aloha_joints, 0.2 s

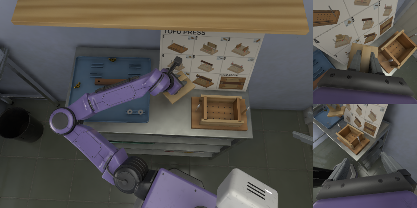R joints 137 74 55 105 121 74 -73, 507 -238 208, 22 73 -64, 96 -29 0, 94. L joints 121 83 77 130 67 77 3, 485 249 174, 57 -27 -77, -43 -90 -1, 26. Torso joints 668. Base. Camera 64 145 1048, 31 16 -94, 44 -90 -1
[2.117, 1.450, 1.351, 2.277, 1.171, 1.347, 0.054, 0.28, 2.386, 1.295, 0.954, 1.829, 2.110, 1.289, -1.276, 1.00, 0.668, 0.000, 0.000, 0.000]

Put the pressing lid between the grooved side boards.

[2.059, 1.269, 1.434, 2.190, 1.301, 1.296, -0.028, 0.00, 2.386, 1.295, 0.954, 1.828, 2.111, 1.290, -1.277, 1.00, 0.668, 0.000, 0.000, 0.000]
